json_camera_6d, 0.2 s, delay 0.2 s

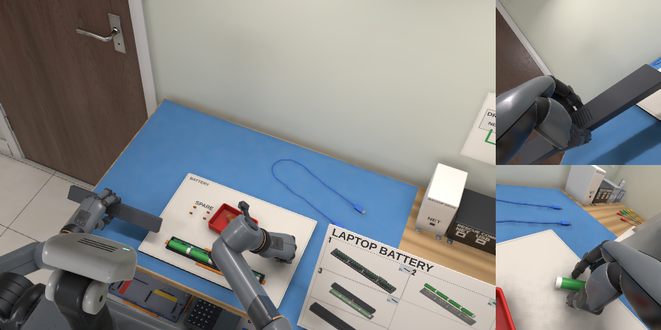R 85 238 1589, -2 44 90, 100 2 1, 14, tips 16 25 124, 25 68 126, 6 44 75, -13 40 66. L -376 122 1609, 29 -5 96, -29 95 14, 33, tips 17 -22 123, 26 -72 125, 6 -72 125, -14 -42 57. Base. Camera 1409, 2 -63 -78
{"right": {"position": [0.085, 0.238, 1.589], "rotation": [0.012, -0.895, 0.445, 1.000, 0.021, 0.014], "gripper": 0.014, "thumb": [0.016, 0.025, 0.124], "index": [0.025, 0.068, 0.126], "middle": [0.006, 0.044, 0.075], "ring": [-0.013, 0.040, 0.066]}, "left": {"position": [-0.376, 0.122, 1.609], "rotation": [0.911, 0.321, -0.259, -0.293, 0.946, 0.139], "gripper": 0.033, "thumb": [0.017, -0.022, 0.123], "index": [0.026, -0.072, 0.125], "middle": [0.006, -0.072, 0.125], "ring": [-0.014, -0.042, 0.057]}, "base": [0.000, 0.000, 0.000]}

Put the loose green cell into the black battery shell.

{"right": {"position": [0.085, 0.238, 1.589], "rotation": [0.012, -0.895, 0.445, 1.000, 0.021, 0.014], "gripper": 0.005, "thumb": [0.016, 0.031, 0.124], "index": [0.024, 0.060, 0.126], "middle": [0.006, 0.044, 0.075], "ring": [-0.013, 0.040, 0.066]}, "left": {"position": [-0.376, 0.122, 1.609], "rotation": [0.911, 0.320, -0.259, -0.293, 0.946, 0.140], "gripper": 0.019, "thumb": [0.022, -0.061, 0.108], "index": [0.024, -0.051, 0.119], "middle": [0.006, -0.052, 0.117], "ring": [-0.013, -0.042, 0.057]}, "base": [0.000, 0.000, 0.000]}
